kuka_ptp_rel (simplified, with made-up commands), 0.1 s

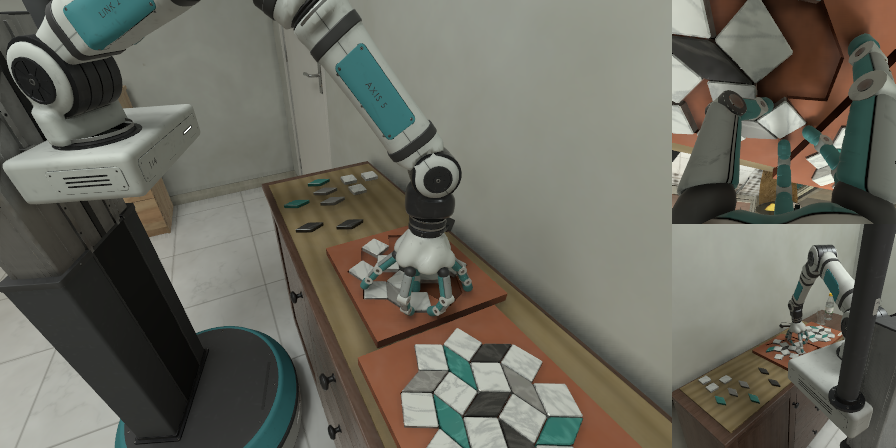R joints 15 59 83 -11 38 89, 632 -187 845, -3 -11 -99, -11 -99 12, 51, tips 0 -34 147, 99 -32 139, 20 26 146, -19 27 147, -100 -32 139. Torso joints 779. Base. Camera 486 -600 1315, 0 82 -57, 100 -4 -6

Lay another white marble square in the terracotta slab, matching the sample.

PTP_REL {A1 -0.18, A2 -0.84, A3 0.53, A4 0.08, A5 0.33, A6 0.08}
GRIP(58.7)
SET_index({index_x 4.2, index_y -1.6, index_z -3.1})
SET_middle({middle_x 0.7, middle_y 1.0, middle_z 0.0})
SET_little({little_x -3.7, little_y -1.3, little_z -3.0})
